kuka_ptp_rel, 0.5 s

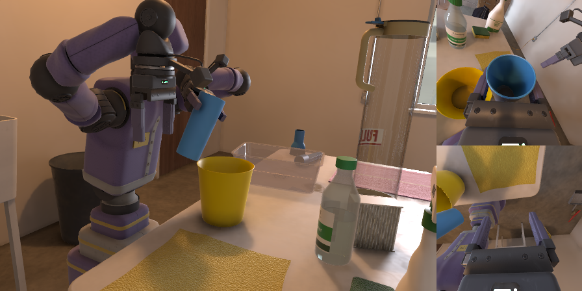R joints 141 58 -103 75 -75 116 -162, 380 -316 1007, 0 0 -100, 0 -100 0, 68. L joints 119 18 -83 125 -138 70 107, 375 -115 1021, 73 -60 -33, -47 -79 40, 59. Torso joints 213. Camera 736 -777 1126, -44 87 -24, 89 46 5

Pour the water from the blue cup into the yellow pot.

R: PTP_REL {A1 -0.04, A2 0.04, A3 -0.01, A4 0.06, A5 -0.01, A6 -0.05, A7 0.02}
L: PTP_REL {A1 -12.52, A2 13.69, A3 -0.43, A4 4.66, A5 -1.38, A6 -26.36, A7 -4.73}
L: GRIP(54.3)
